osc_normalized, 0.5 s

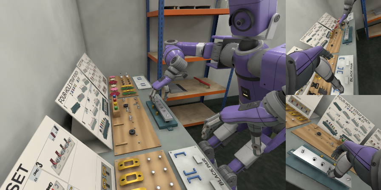R 463 -131 81, 1 0 -100, 100 2 1, 47, tips 15 16 124, 23 78 125, 7 78 125, -10 40 66. L 411 315 186, 0 -1 -100, -59 81 -1, 96, tips 15 12 123, 21 -106 124, 4 -106 125, -13 -107 122. Base. Camera 696 554 478, -18 -88 -45, -98 21 -3

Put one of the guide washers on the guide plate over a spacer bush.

[0.060, -0.065, 0.048, 0.000, 0.000, 0.000, 0.02, 0.000, 0.000, 0.000, 0.000, 0.000, 0.000, 0.000, 0.000, 0.000, 0.000, 0.000, 0.000, 0.000, 0.000, 0.000, 0.000, 0.000, 0.000, -1.00, 0.000, 0.000, 0.000, 0.000, 0.000, 0.000, 0.000, 0.000, 0.000, 0.000, 0.000, 0.000, 0.000, 0.000, 0.000]
